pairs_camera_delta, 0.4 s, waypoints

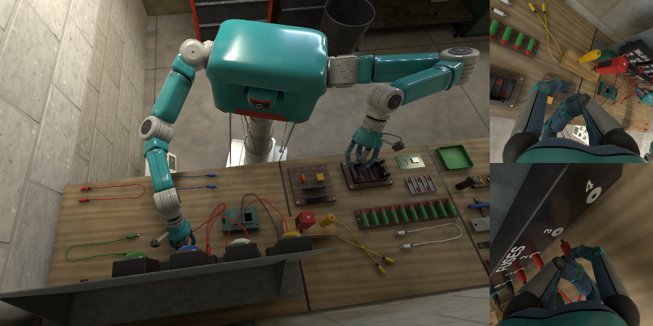R -209 302 884, 15 86 48, -11 -47 87, 0, tips 0 22 80, 6 0 120, 0 -7 98, -15 0 125. L 354 7 794, -14 87 48, -17 45 -87, 0, tips 0 -22 80, 15 0 123, 0 8 98, -15 0 123. Base. Camera 1860, 1 -42 -91

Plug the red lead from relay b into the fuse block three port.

R: position x=-1 y=+4 z=-1 rotation rx=+0.0 ry=-0.6 rz=-1.3 thumb thumb_x=+0 thumb_y=+1 thumb_z=+5 index index_x=-15 index_y=+0 index_z=-10 middle middle_x=+0 middle_y=-10 middle_z=-11 ring ring_x=+16 ring_y=+0 ring_z=-8 | L: position x=+0 y=+0 z=+0 thumb thumb_x=+0 thumb_y=-2 thumb_z=+5 index index_x=+0 index_y=+0 index_z=+0 middle middle_x=+0 middle_y=+9 middle_z=-11 ring ring_x=+0 ring_y=+0 ring_z=-1 | base forward=+0 left=+0 turn_left=+0.0
